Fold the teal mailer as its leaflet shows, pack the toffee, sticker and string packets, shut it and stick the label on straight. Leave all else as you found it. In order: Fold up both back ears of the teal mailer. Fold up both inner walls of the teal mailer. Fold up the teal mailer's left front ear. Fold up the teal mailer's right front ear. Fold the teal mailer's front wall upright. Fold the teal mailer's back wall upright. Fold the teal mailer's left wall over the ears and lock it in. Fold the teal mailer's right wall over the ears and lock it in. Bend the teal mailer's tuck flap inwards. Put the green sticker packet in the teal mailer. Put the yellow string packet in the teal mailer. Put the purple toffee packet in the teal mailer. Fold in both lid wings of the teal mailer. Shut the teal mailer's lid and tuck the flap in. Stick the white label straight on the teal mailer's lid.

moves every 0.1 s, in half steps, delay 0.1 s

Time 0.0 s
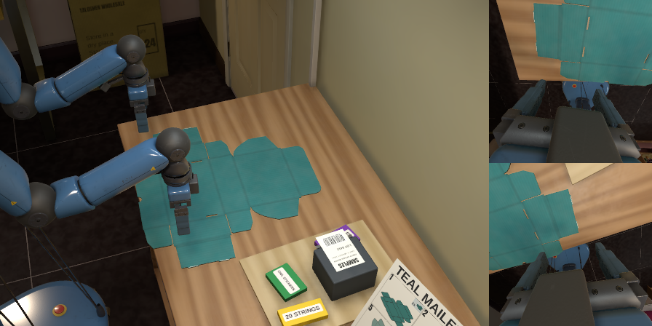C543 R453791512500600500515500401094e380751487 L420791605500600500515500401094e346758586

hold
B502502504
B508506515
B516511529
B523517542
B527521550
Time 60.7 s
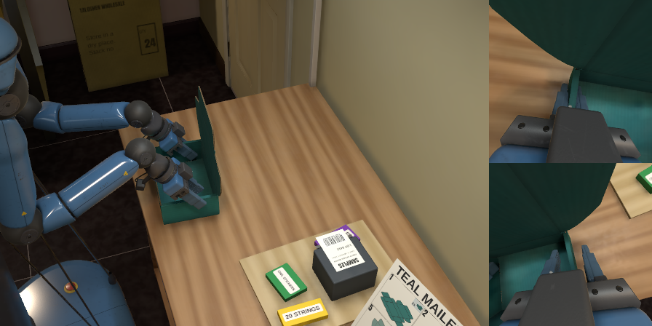C543 R461811548554583512510507401043e364779499 L453826606558580515523501403013e339779602

R480468494548544541500
R479466492550542541500
R481460490552538539500
R485456490554536539500
R491452491556532542500
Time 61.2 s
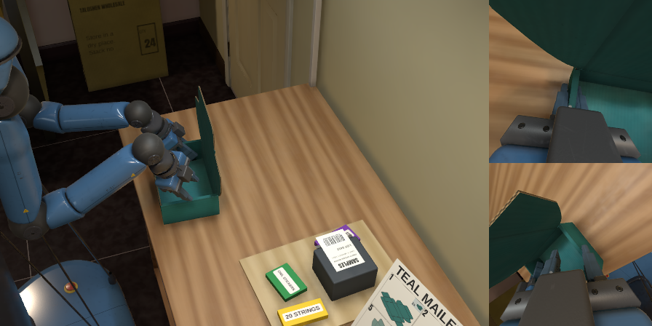C543 R455800546530588537462547420043e367779503 L453826606558580515523501403013e339779602

R497446492558528542500
R507440493558524542500
R519436494558520544500
R534434497558516548500
R546432502557510550500
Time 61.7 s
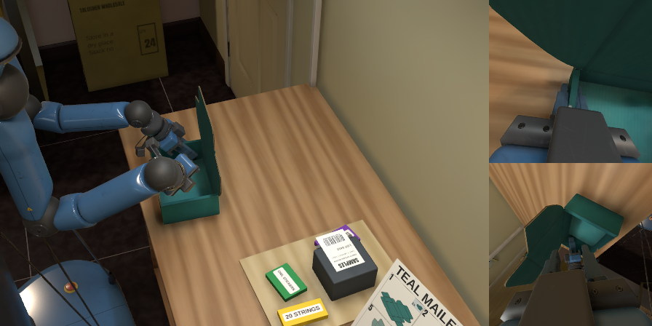C543 R457783543511564576424555465043e380779504 L453826606558580515523501403013e339779602

R555432509555504554500
R561434518551500557500
R555444529542492562500
R543460538534486564500
R519478548521488548500
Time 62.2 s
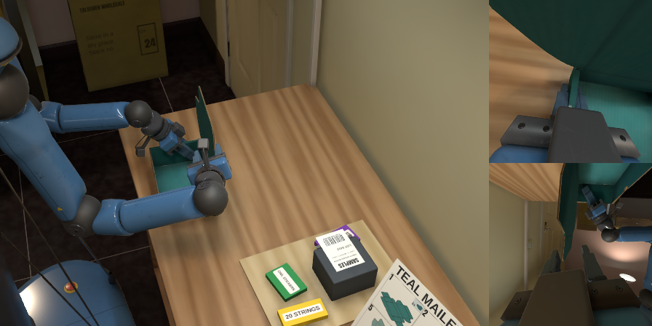C543 R472766548486522597403516482043e405773501 L453826606558580515523501403013e339779602

R499494556511490529500
R489504551
R490506539500500502500
R496504520
R499502506500500500500
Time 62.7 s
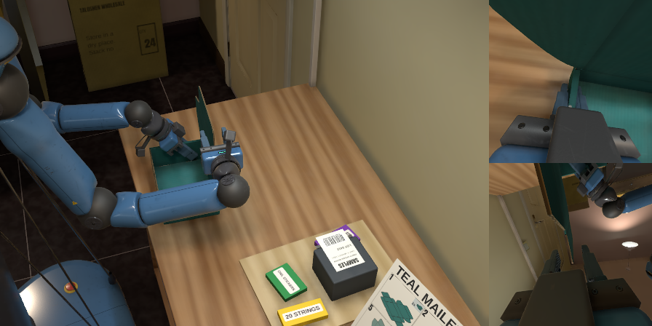C543 R471765560477511597403499477043e406773504 L453826606559580515523501403013e339779602

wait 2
R502500500500500500460
R502500500500500500460
R500500500500500500460
R500500500
hold
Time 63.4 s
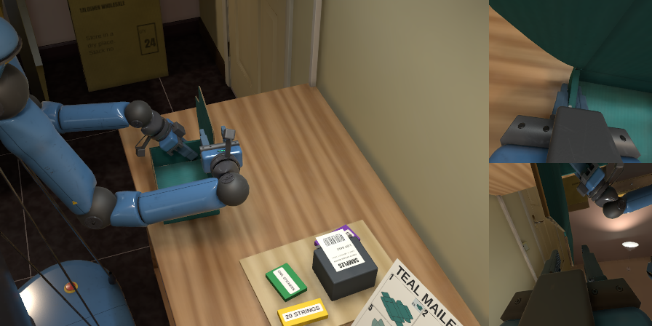C543 R471765560477510597403499477037e406773504 L453826606559580515523501403013e339779602

R502500500500500500470
hold
hold
hold
hold
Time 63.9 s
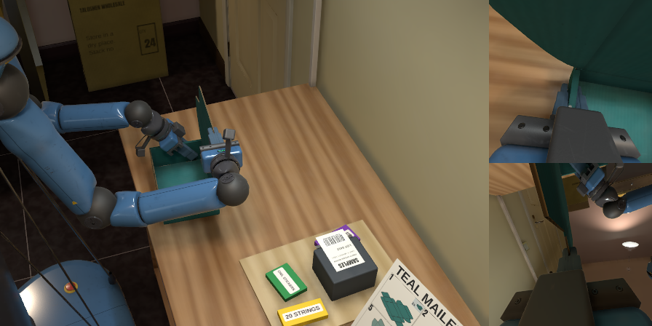C543 R471765560477510597403499477002e406773504 L453826606559580515523501403013e339779602

R498500500500500498500
R490500499504500484500
R482502496507500467500
R474504496513500447500
R469508493517500431500
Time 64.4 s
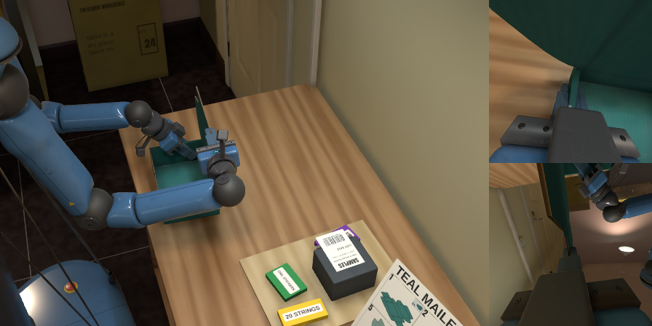C543 R468765559479510597404517478002e401775504 L453826606559580515523501403013e339779602

R469512493517500425500
R471516493517500423500
R475522494518500421500
R476524496518500419500
R478528496518500419500
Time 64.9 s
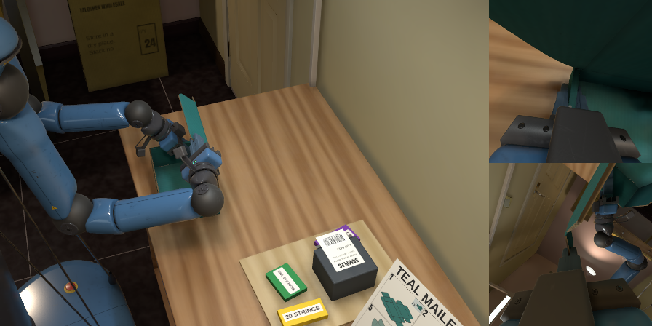C543 R460769557485506599440579486002e389778503 L453826606558580515523501403013e339779602

R482530496518502419500
R486530497517502423500
R492528499515502431500
R496522500511502447500
R500514502507502467500
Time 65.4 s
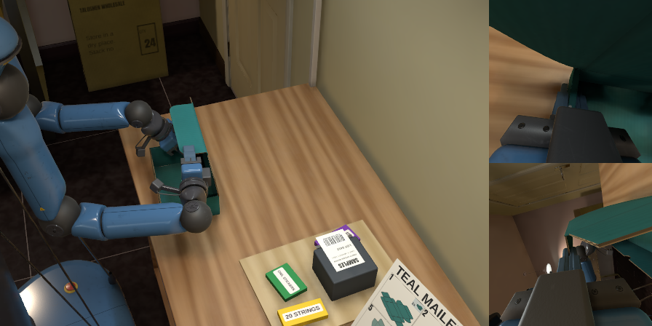C543 R455777556487499599505600502002e383779504 L453826606558580515523501403013e339779602

R502508502502502482500
R502500502498502500500
R508484503490500539500
R516470506481500574524
R524466506480500586500
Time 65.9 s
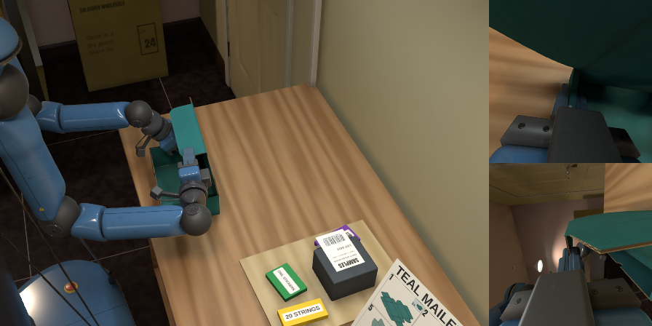C543 R456776557487500599495600499002e385778504 L453826606558580515523501403013e339779602

R527470507480500584500
R527474507481500576500
R525480506484502565500
R518488506492502539500
hold
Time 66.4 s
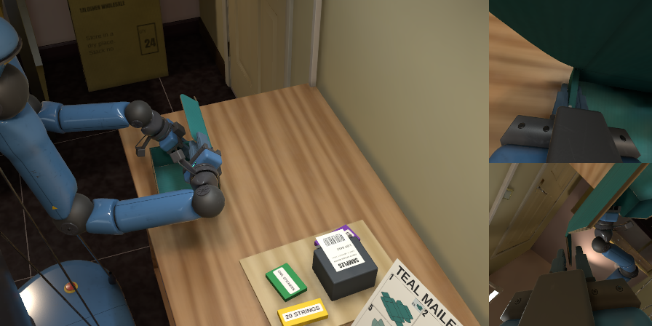C543 R463768558485508599432571484026e394777504 L453826606558580515523501403013e339779602

R500500500500500502500
hold
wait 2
B500498505
B500491519
B500483537
